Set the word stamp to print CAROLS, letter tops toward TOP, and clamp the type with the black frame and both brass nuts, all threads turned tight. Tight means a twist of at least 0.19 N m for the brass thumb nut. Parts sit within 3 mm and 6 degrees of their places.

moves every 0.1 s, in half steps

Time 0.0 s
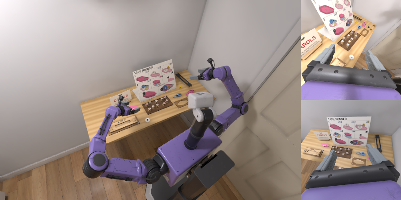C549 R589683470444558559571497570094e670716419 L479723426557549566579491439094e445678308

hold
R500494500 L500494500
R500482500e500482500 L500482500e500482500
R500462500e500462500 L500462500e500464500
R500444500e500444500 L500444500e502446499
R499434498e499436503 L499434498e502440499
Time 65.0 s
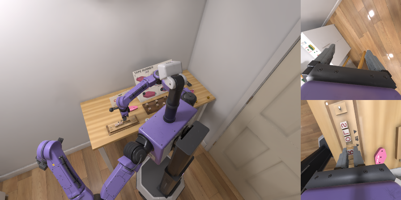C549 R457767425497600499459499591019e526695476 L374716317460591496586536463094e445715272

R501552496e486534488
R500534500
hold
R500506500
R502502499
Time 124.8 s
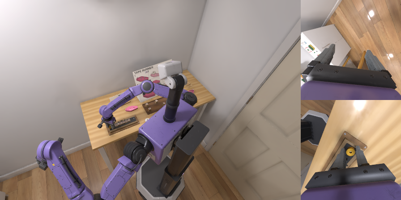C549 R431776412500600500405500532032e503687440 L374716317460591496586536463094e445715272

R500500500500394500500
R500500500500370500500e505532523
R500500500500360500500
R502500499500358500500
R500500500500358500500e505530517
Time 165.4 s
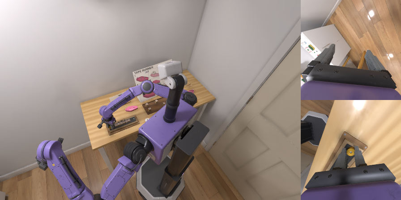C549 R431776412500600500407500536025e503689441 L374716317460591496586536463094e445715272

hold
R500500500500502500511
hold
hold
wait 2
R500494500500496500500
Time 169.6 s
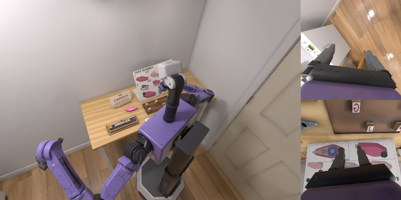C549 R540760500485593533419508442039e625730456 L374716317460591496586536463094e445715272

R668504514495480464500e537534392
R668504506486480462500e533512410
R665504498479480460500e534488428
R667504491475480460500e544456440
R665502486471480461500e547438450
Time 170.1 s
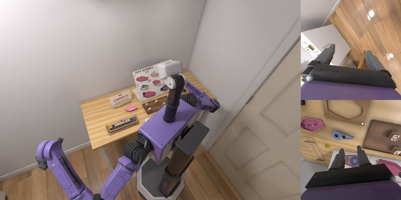C549 R572761501503597525431520430039e632733437 L374716317460591496586536463094e445715272

R664502480467480462500e547422456
R659500477464482465500e541416464
R651504473459482469500e537414470
R643510474456482472500e529418480
R628526474455484476500e521426493
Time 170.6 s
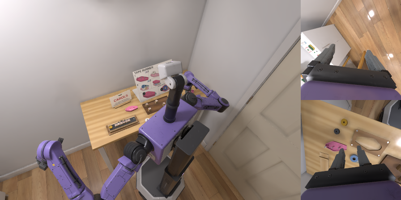C549 R602762496523597503446516417039e640719428 L374716317460591496586536463094e445715272

R610544476454484479500
R580556481462488485500
R548556487474492489500
R523542493
R508524498495498497500
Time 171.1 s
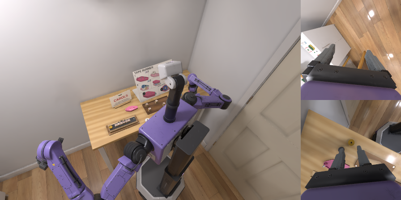C549 R618771493533593483453500412039e642713430 L374716317460591496586536463094e445715272

hold
hold
hold
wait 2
R507504496
R517510488
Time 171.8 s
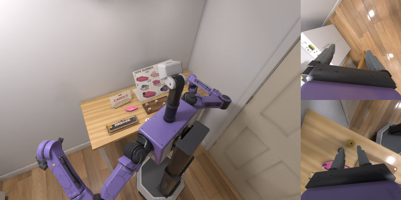C549 R618773493533593483454500411039e642713430 L374716317460591496586536463094e445715272

R529522480e502506468
R536532476e503502463
R531540478e504490474
R522544485e505482488
R511538494e502490499
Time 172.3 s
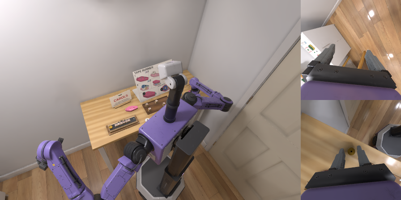C549 R624780489533593482454500411039e642713425 L374716317460591496586536463094e445715272

R504532499e499500504
R500520500e499504503
hold
hold
R500500500500500500461
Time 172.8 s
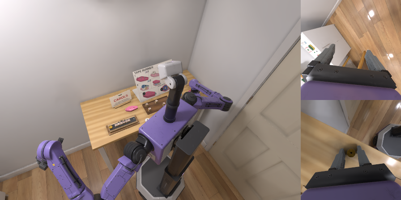C549 R624783489533593483454500411038e642713425 L374716317460591496586536463094e445715272

hold
hold
hold
R502498499
R502490499
R500478500
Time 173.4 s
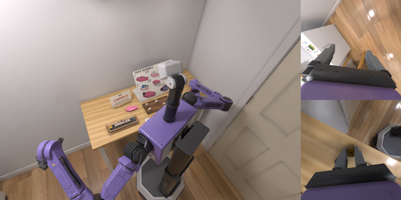C549 R624782489533593483454500411025e642712425 L374716317460591496586536463094e445715272

R500458500
R500442500
R500442500e505478494
R500454500
R500472500
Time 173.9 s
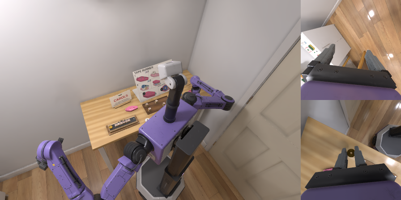C549 R624773489533593483454500411025e643709424 L374716317460591496586536463094e445715272

hold
hold
hold
hold
R500500500485458507500
R500500500469414516500e496526495
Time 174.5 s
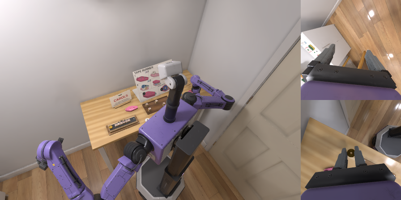C549 R624772489533593482457498410025e643708424 L374716317460591496586536463094e445715272

R500500500457378522500e497518497
R500500500451364526500
R500500500451362526500e499502498
R500498500453366525500
R498488501466398519500
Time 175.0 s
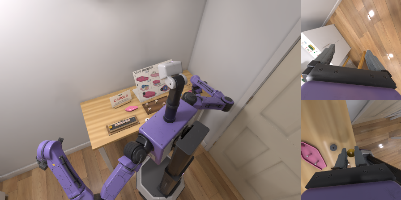C549 R624772489533593483543469415025e643711423 L374716317460591496586536463094e445715272

R492472502484434516500
R471452507498458515500
R443438514505464517500
R412442521508462518500
R389456527509458520500
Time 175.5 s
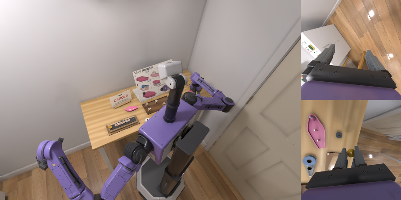C549 R617763490528596491575472440025e643710422 L374716317459591496586536463094e445715272

R372474532509456522500e492522549
R365488530509454522500
R360496527507452521500
R356500522506452519500
R352500515503452518500
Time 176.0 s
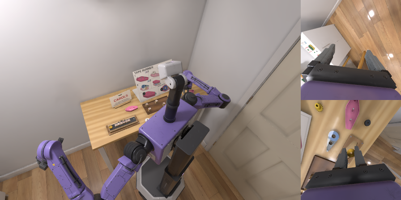C549 R591760496515599503593486466025e641714435 L374716317459591496586536463094e445715272

R349500508503452518500
R347500500501450516500
R346500492501450516500
R348500483500450515500
R349500474502450514500e446478596
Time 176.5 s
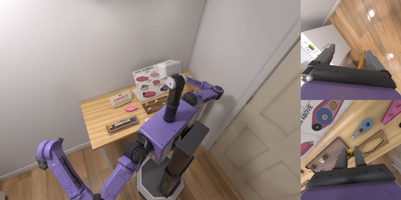C549 R561760496504600507600497499025e634711454 L374716317459591496586536463094e445715272

R353500465504450513500e441470594
R356500455505448515500
R359500446505450515500
R361498437507450515500
R366498427506450513500
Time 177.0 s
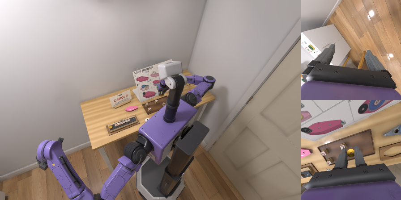C549 R532760487492599509594504533025e620702473 L374716317459591496586536463094e445715272

R370500419508450512500
R376500411507450515500
R381500403509450514500
R388498397509448514500
R392498391509450514500
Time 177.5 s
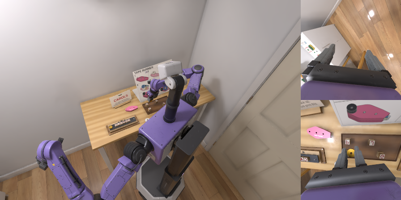C549 R508760470481598511577508564025e597688486 L374716317459591496586536463094e445715272

R397498386508450512500
R401500380510450512500
R407500376512450511500e348466504
R410506375514450510500e345480494
R417516382516452510500
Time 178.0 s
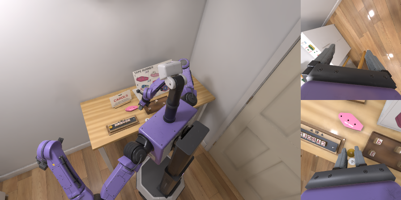C549 R488760447471595510550506586025e567679489 L374716317460591496586536463094e445715272

R427528393516456510500
R449538424513468508500
R469542455508480506500
R488532483
hold
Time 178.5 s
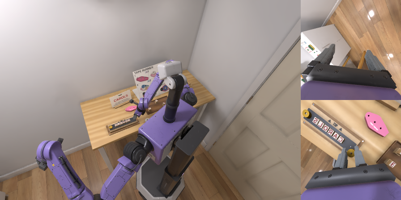C549 R478767432465593512531500595025e546680485 L374717317460591496586536463094e445715272

hold
R500502500
hold
hold
hold
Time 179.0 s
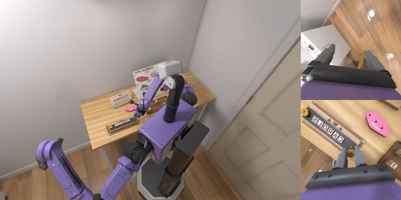C549 R478768432465593511530500595025e546680485 L374716317460591496586536463094e445715272

hold
R492502502
R485506505
R477516505e487516500
R477524505e485524500
R482526503
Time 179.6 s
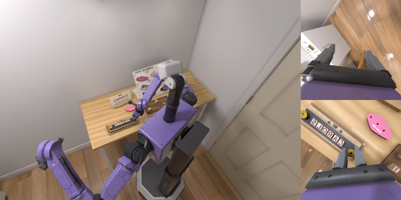C549 R475770433465593511530500595025e544682485 L374716317460591496586536463094e445715272

R490524503501500502500
R497518503
R499512503
R500506500
R499504498
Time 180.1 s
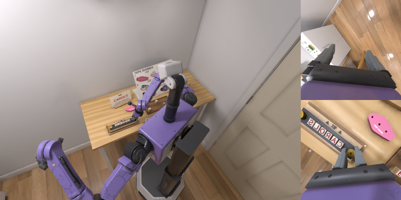C549 R474773434464593512530500595025e543685485 L374716317460591496586536463094e445715272

R501504497
R502504499
R502506499
R500508500
R500508500
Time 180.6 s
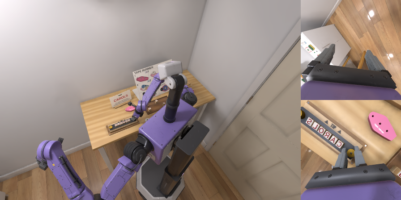C549 R474774434464593512530500595025e542685485 L374716317460591496586536463094e445715272

hold
hold
hold
R500504500497500499510
R500504500497500499507
R498502501500500500500
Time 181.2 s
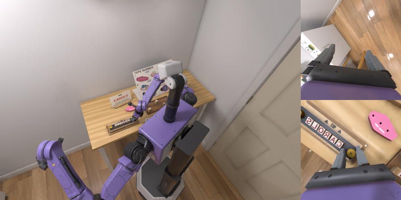C549 R474775434464593511530500595032e543686485 L374716317460591496586536463094e445715272

R500500500
hold
R502500499499496496500
R502500499499494490500
R502502499498488482500
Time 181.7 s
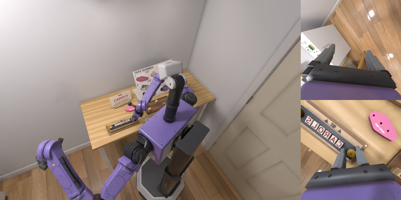C549 R474775434466593511529500596032e542686484 L374716317460591496586536463094e445715272

R504502499498482473500
R504504499496478466500
R506502498494476462500e475500487
R506502498492474461500
R505502496491474463500
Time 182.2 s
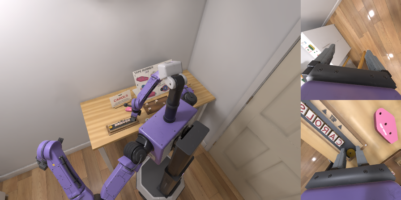C549 R475775433486599505515497599032e538684482 L374716317460591496586536463094e445715272

R506502498491480471500
R503500497493486479500
R502498499496492489500
hold
hold
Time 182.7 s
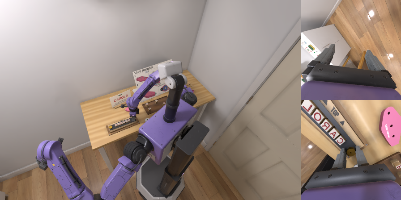C549 R476775433500600500504500600032e535685481 L374716317460591496586536463094e445715272

R500500500
hold
R500500500500500500468
hold
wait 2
R502500499500524500500
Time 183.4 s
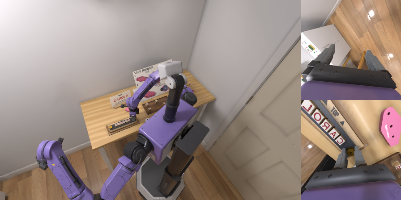C549 R476775433500600500504500600025e535685481 L374716317460591496586536463094e445715272

R500500500500568500500e493484492
R500500500500610500500
R500500500500636500500e488464483
R501500497500646500500
R501500497500648500500e486456477
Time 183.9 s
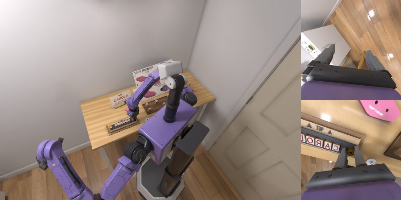C549 R476776433500600500565500576025e534680478 L374716317460591496586536463094e445715272

R499500498500650500500
R499500498500650500500e485456473
R499500498500650500500
R499500498500650500500
R499500498500648500500e481452460
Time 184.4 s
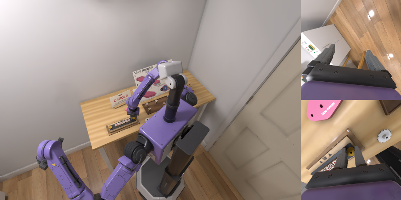C549 R476776433500600500598500483025e531670473 L374716317459591496586536463094e445715272

R499500498500648500500
R499500498500648500500
R499500498500650500500e481452445
R499500498500650500500
R499500498500650500500
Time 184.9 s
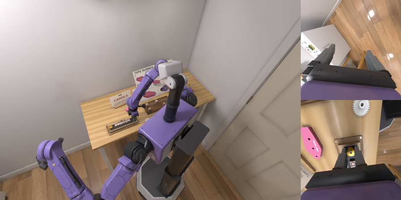C549 R476776433500600500536500407025e527661463 L374716317460591496586536463094e445715272

R499500498500648500500e479458433
R497500499500648500500
R497500499500648500500
R497500499500650500500e482470428
R497500499501650502500
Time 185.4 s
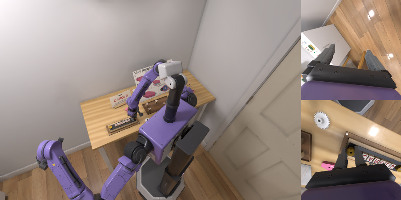C549 R476776433501600500439500421025e523653449 L374716317460591496586536463094e445715272

R497500499501650502500
R499500498500648500500e485482433
R500500500500648500500e489490451
R500500500500648500500e494496473
R500500500500648500500e496498487
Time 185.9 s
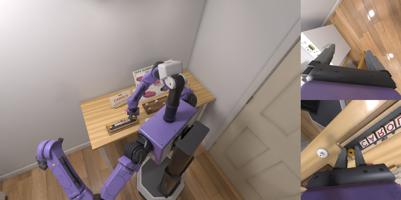C549 R476776433500600500401500511025e520650437 L374716317460591496586536463094e445715272

R500500500500624500500e498500494
R500500500500580500500
hold
hold
R500500500500504500500
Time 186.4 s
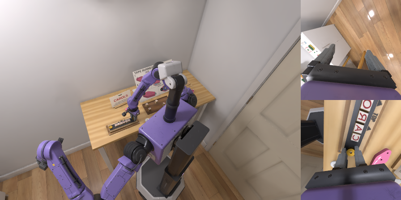C549 R476776433500600500422500562025e520649436 L374716317460591496586536463094e445715272

hold
hold
R500500500500500500510
R500500500500500500507
hold
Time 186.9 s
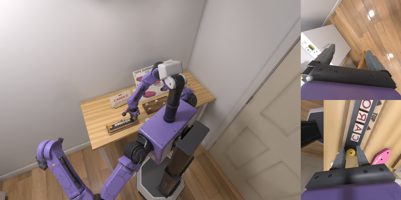C549 R476776433500600500422500563034e520649436 L374716317460591496586536463094e445715272

hold
R500500500500492500500
R500500500500454500500e503506524
R500500500500410500500
R500500500500374500500
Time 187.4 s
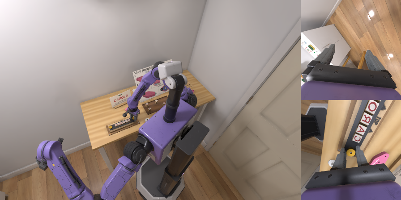C549 R476776433500600500412500547032e521650439 L374716317460591496586536463094e445715272

R502500499500358500500e515520569
R501500502500354500500
R500500500500352500500e518530576
R501500502500352500500
R500500500501352502500e519540574
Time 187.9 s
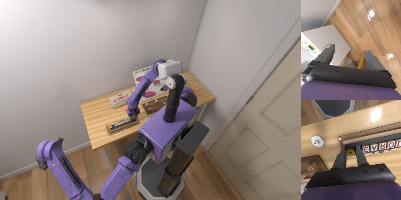C549 R476776433500600500413500451032e524655453 L374716317460591496586536463094e445715272

R500502500501352502500
R500500500501352502500e522548569
R501500502500352500500
R501500502500352500500e521552559
R500500500500352500500
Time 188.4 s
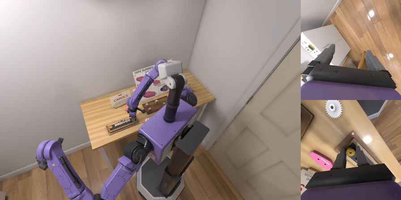C549 R476776433500600500497500400032e528664466 L374716317460591496586536463094e445715272

R500500500500352500500e519552548
R500500500500352500500
R500500500500352500500e516552539
R501500502501352502500
R500500500501352502500e517550533
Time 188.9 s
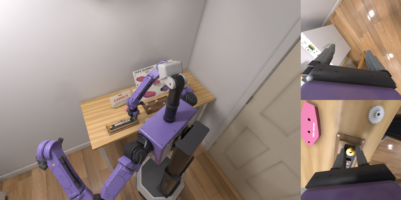C549 R476776433500600500584499446032e532674475 L374716317460591496586536463094e445715272

R500500500501352502500
R500502500500352500500e512548524
R501502502500352500500e516546524
R500502500500352500500
R500500500501352502500e514544519
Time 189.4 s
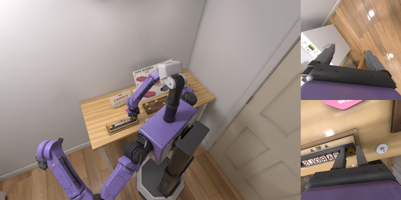C549 R476776433500600499590500543032e534683480 L374716317460591496586536463094e445715272

R500500500501358502500
R500500500500396500500
hold
hold
R500500500500494500468
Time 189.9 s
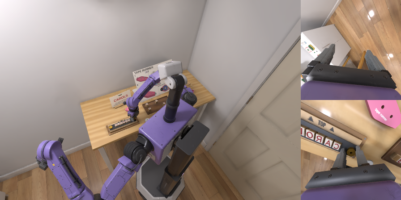C549 R476776433500600500545500589032e536688481 L374716317460591496586536463094e445715272

hold
hold
hold
R502500499500508500500
R501500497500546500500e500496500
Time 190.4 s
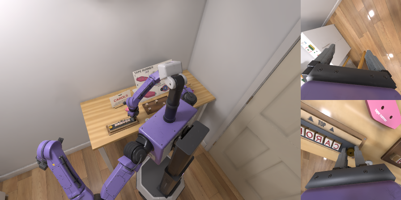C549 R476776433500600500546500589025e536687481 L374716317460591496586536463094e445715272

R501500497500590500500
R501500497500626500500
R501500497500644500500e489460485
R501500497500648500500
R499500498500650500500e488460481
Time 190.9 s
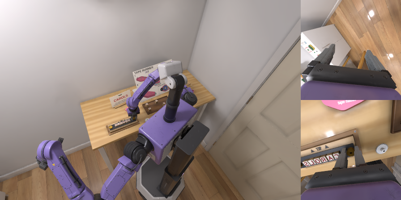C549 R476776433500600500597500524025e534682479 L374716317460591496586536463094e445715272

R499500498500650500500
R499500498500650500500e486456475
R499500498500650500500
R499500498500650500500e483454467
R499500498500650500500
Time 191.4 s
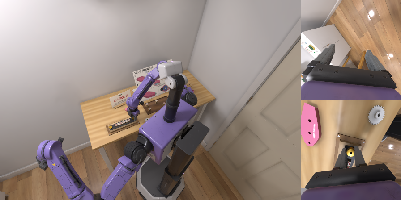C549 R476776433500600500571500429025e531673474 L374716317459591496586536463094e445715272

R499500498500650500500e481452460
R499500498500650500500
R497500499500650500500e481452452
R497500499500650500500
R497500499500650500500e480454443
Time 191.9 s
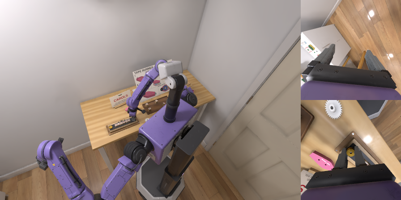C549 R476776433500600500475500403025e527663465 L374716317459591496586536463094e445715272

R497500499500650500500
R497500499500650500500
R497500499500650500500e480460431
R497500499500650500500
R498500501500648500500
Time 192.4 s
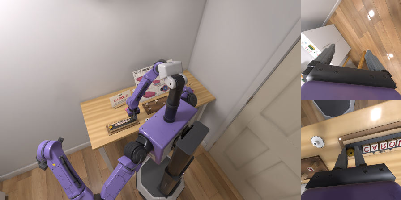C549 R476776433500600500404500472025e523654452 L374716317460591496586536463094e445715272

R500500500500648500500e484474428
R500500500502648499500
R500500500502648499500e485482431
R500500500502648499500e490488449
R500500500500642500500e494494466
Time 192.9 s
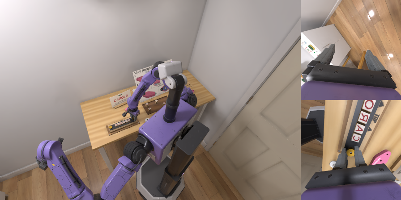C549 R476776433500600500426500567025e520650438 L374716317460591496586536463094e445715272

R500500500500604500500
Re498498492
hold
R500500500500506500500
hold
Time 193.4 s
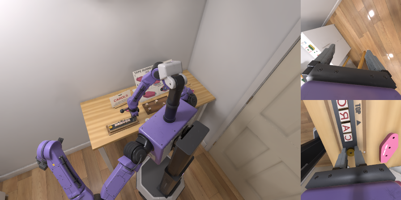C549 R476776433500600500454500589024e520650436 L374716317460591496586536463094e445715272

hold
hold
R500500500500500500510
R500500500500500500507
hold
hold
